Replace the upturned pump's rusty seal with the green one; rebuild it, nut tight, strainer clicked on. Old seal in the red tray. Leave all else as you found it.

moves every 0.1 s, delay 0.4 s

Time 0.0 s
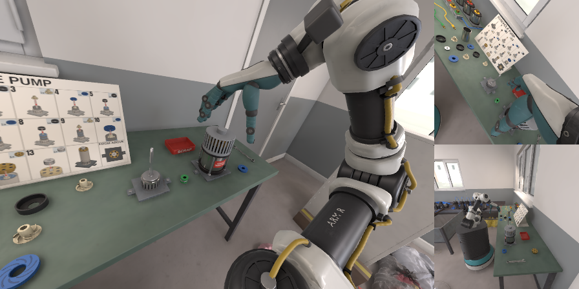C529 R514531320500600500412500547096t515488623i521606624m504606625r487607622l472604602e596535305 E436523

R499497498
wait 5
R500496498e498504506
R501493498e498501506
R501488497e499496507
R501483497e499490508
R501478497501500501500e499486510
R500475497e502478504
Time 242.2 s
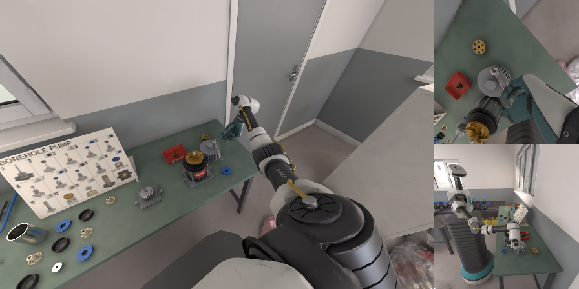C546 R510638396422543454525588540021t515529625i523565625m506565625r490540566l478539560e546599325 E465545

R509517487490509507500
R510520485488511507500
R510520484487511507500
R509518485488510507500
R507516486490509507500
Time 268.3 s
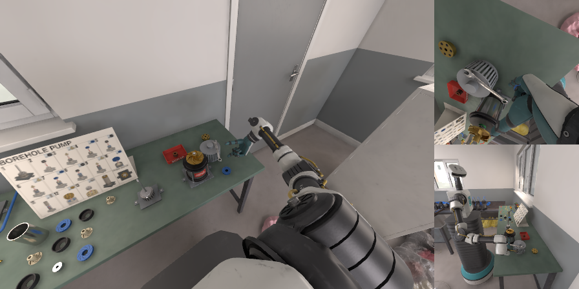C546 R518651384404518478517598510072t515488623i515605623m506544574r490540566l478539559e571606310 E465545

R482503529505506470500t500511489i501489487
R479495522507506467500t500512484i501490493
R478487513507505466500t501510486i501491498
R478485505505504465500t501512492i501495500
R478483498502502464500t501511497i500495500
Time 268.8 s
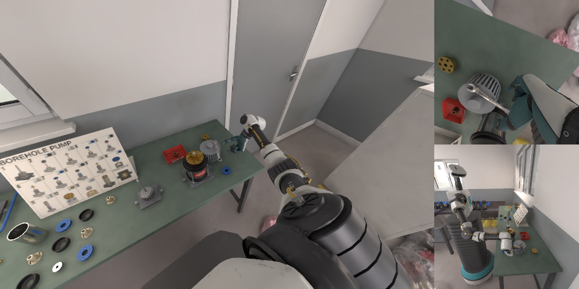C546 R515657396412546486544589512041t515505622i516579612m506544574r490540566l478539559e550609317 E465545

R479484492501501463500i500499500
R483488489502500464500t501507498i502490496m500500498r500501499l501500499
R487494487503499466500t500499500i500497500m500499500r500501500l501500501
R492500487504498472500t500500501m500500501
R495504489505497478500t500501501r500500501l500500501
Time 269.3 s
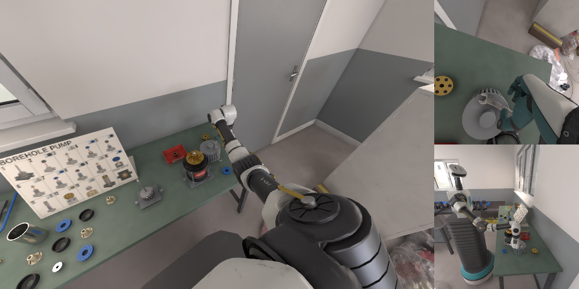C546 R507653401452588494587548513018t517524606i517569608m506544574r490540566l478539559e519606320 E465545

R498505492504497485500t500507498i501493497m500500499r500500499l500500499
R499502494503498491500t500499500i500501500m500500499r500499500l500500499
R500499497502499496500t501500500m500500501l500500501
Rt500499501m500500501l500500501
Ri500501500
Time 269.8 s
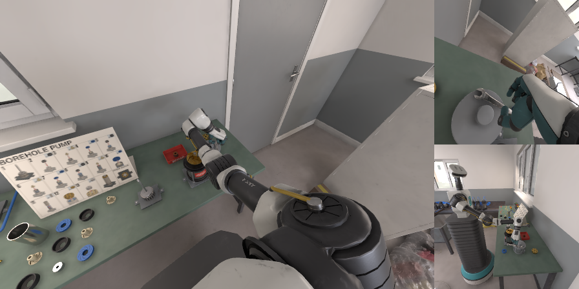C546 R504653396500600499598500517012t517527606i517565608m506544574r490541566l479539560e504605315 E465545

hold
hold
R499508498500501500500
R499517498
R499521498500502500500
R499518499
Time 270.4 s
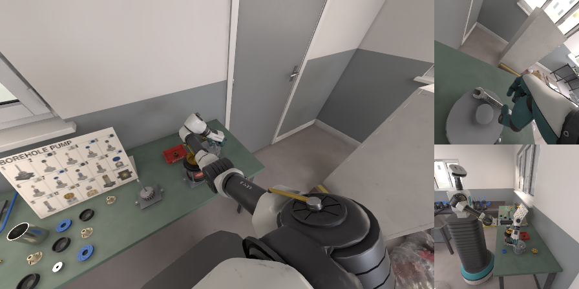C546 R504653396505600501598495519011t517529606i518566607m506543574r490540566l479539560e503605314 E465545

R500512498
R500507498
hold
hold
hold
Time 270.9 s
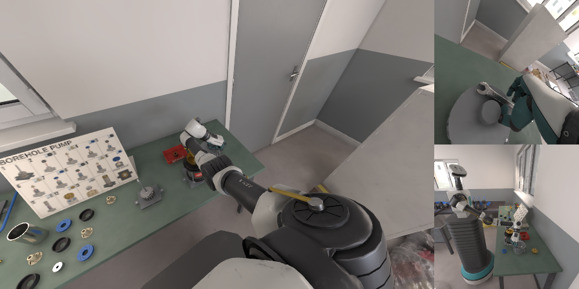C546 R504663396505600500598495516011t517529606i518566607m506543574r490540566l479539560e502603315 E465545

Rt500504500i500495500
hold
hold
Ri501495500
hold
Rt501498501i501495500
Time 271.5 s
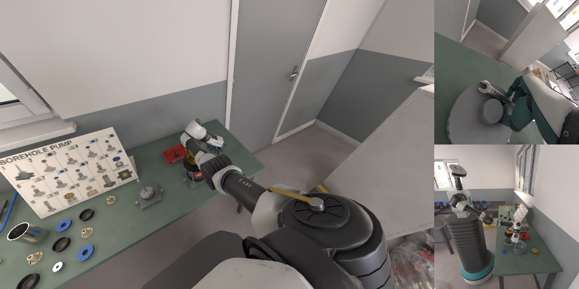C546 R503663396505600501599495516010t517529606i518565607m506543574r490540566l479539560e502603316 E465545

Ri499500500
Rt501501500i500499499m500500499r500501499l500500499
Rt500503499i500497498m500500497r500500497l501500497
Rt501504499
Rm500500497r500500497l501500497
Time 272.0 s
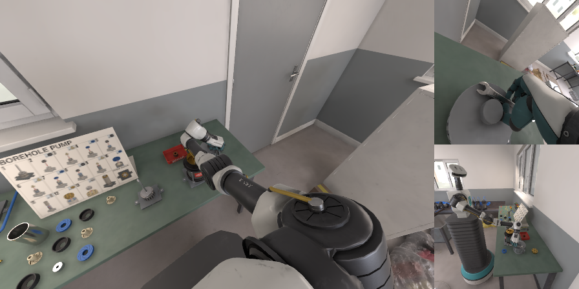C546 R504663396505600501599495516004t517532606i518558608m506543574r490540566l479539560e502603316 E465545

Ri501496498m500500497r500500497l500500497
Rt500502499m500500497r500500497
Rm500500497r500500497l500500498
hold
Rm500500497r500501498l500501498
hold
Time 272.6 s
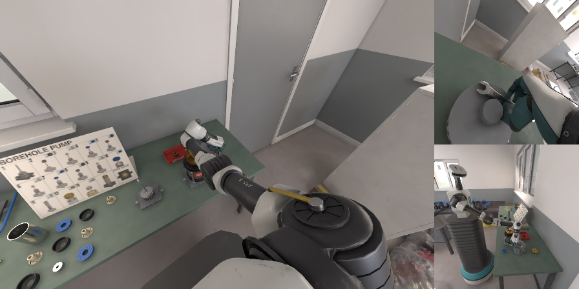C546 R504663396505600501598495516002t518534606i518558608m506543569r491540561l479539555e502603316 E465545

hold
R500495499m500501499r499501499l500501499
R500490498
R500486499
R502484500501499500500
R508480504502497499500
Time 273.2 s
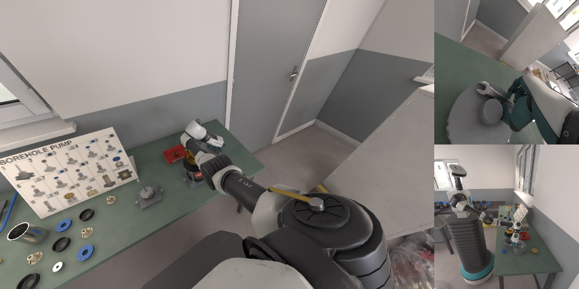C546 R504663396505600500598495516002t518534606i519558608m506543565r491541558l479540553e502603316 E465545

R516479510503494498500
R528490519502490499500
R538507525500486501500
R543521522499483502500
R539527514500481501500
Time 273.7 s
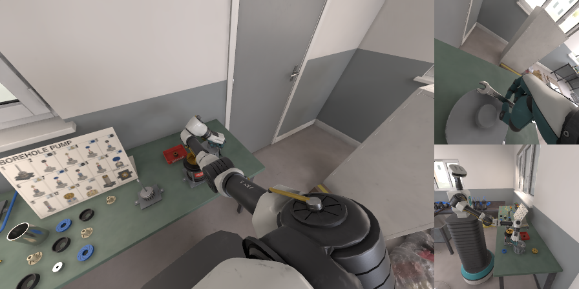C546 R507656398506600503598493520002t518534606i519558608m506544564r490541558l478541552e505606315 E465545

R532527506500482500500
R525522502499483499500
R518513501499487499500
R513508499500491500500
R506503500501494500500
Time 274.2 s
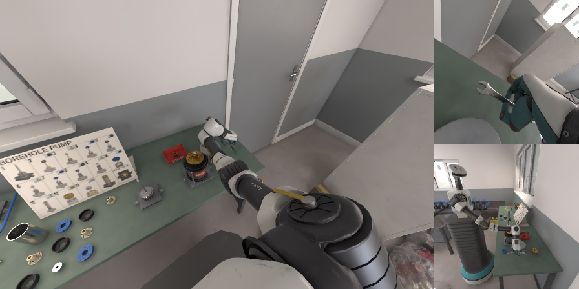C546 R524664407504600503589495545002t518534606i519558608m506544564r490541558l478541552e517610315 E465545

R504502499500497500500
hold
hold
hold
hold
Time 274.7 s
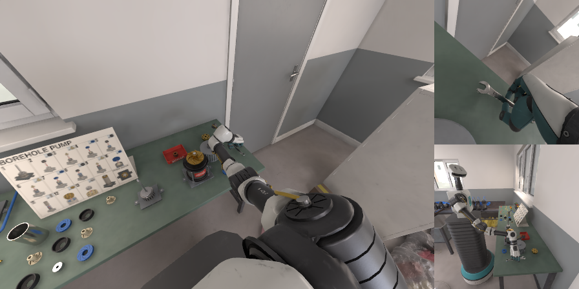C546 R531671408504600503580495560002t518534606i519558608m506544564r490541558l478541552e526616312 E465545

hold
hold
R499497497
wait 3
R501506499
R501514499
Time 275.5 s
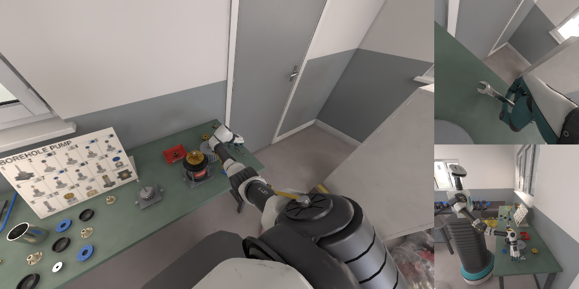C546 R531671408504600503580495560002t518534606i519558608m506544564r490541558l478541552e526616312 E465545

R501519499
R500518499
R500514498
R500509498
R500505498
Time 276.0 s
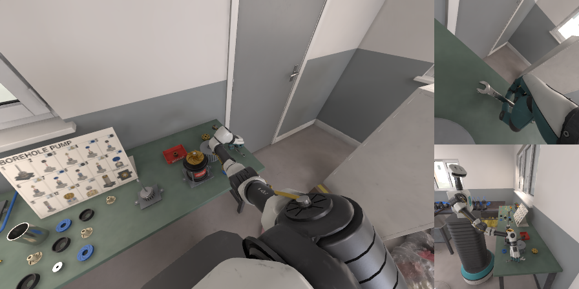C546 R532675407504600503580495560002t518534606i519558608m506544564r490541558l478541552e525615312 E465545

R499502499
hold
R499500498i500497499r500501500
R500500498t500501500i500499500
Rt500499500i500501500r500499500
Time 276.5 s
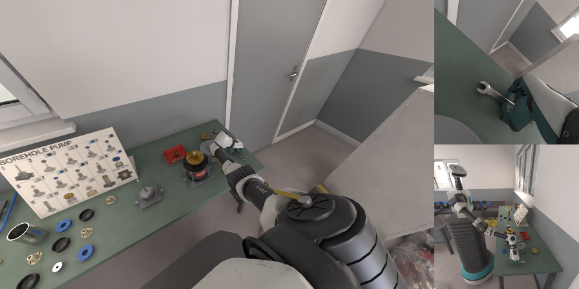C546 R532681407504600503580495560003t518534606i519558608m506544564r490541558l478541552e524614313 E465545

R500500498t500496500i500503500r500499500
Rt500494502i500505500
Rt500494502i499507500m500499504r500500502l501498502
Rt500494501i499505500m500500506r500499506l500498505
Rm500500506l500499505
Rm500500505r500500504
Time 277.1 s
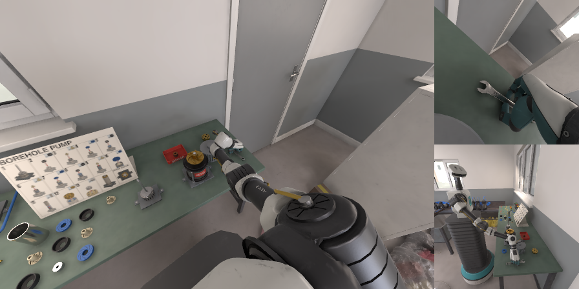C546 R532682408504600503580495560005t518532606i518560607m506544564r490541558l478541552e523614314 E465545

Rt499498500m500500504r500500502l501500502
Rr500500502l501500502
Rt499498501r500500502
Rt500499501l500500501
hold
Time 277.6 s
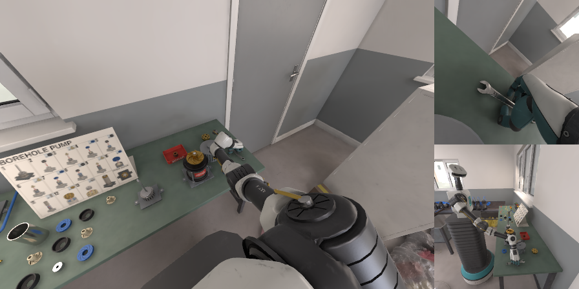C546 R532682408504600503580495560013t518526606i517566607m506544573r490540564l478539558e523614314 E465545

R500495498t500499501
R500488498
R500480499t500501501
R500475499t500502500
R500477499
R500481499t500502499
R500488499
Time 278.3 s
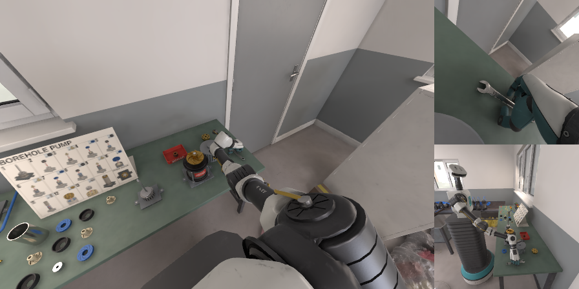C546 R532681407504600503580495560014t517526607i517566607m506544574r490540566l479539559e524615313 E465545

R500492499t500501500
R500495499
hold
hold
hold
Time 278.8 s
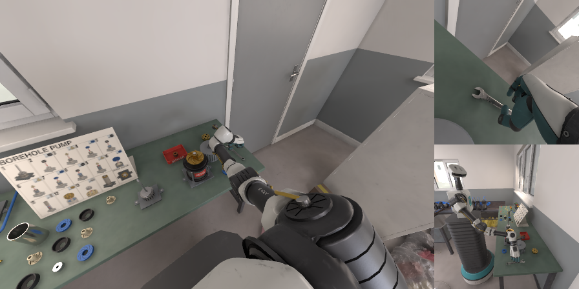C546 R532671407504600503580495560012t517528606i517566607m506544574r490540566l479539559e526616312 E465545

Rt500499501i500501502m500500501
Rt501493509i499509511m499501512
Rt501479517i501524518m498509533
Rt500468515i503533513m499538546
Rt498469507i506527504m501559536
Rt497481500i506514499m502544516
Rt498491498i504505499m502528502
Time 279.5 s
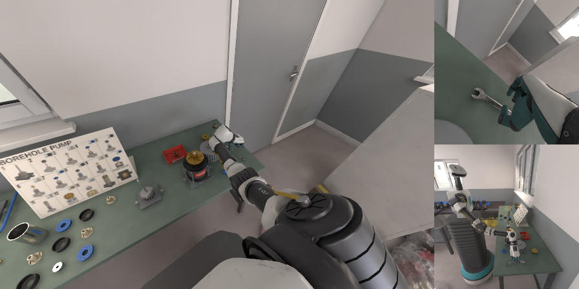C546 R532671408504600503580495560019t518524613i517573616m506543582r490540566l479539559e526616312 E465545

hold
Rm500506500
hold
hold
R495493498499494500500t500517502i500488501m500488500
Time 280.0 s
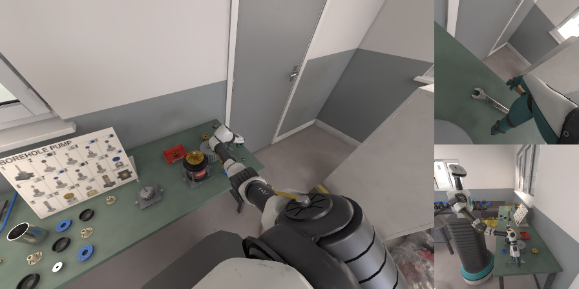C546 R532671408504600503580495560096t516489623i523606624m506600625r490540566l479539559e526616312 E465545

R489487496498487500500
R483480494498479500500t500515501i500488500m500489500
R478475493498473500500t500510500i500489500m500488500
R474473492498468500500t500510500i500488500m500488500
R470473491498467501500t500505500i500490500m500488500
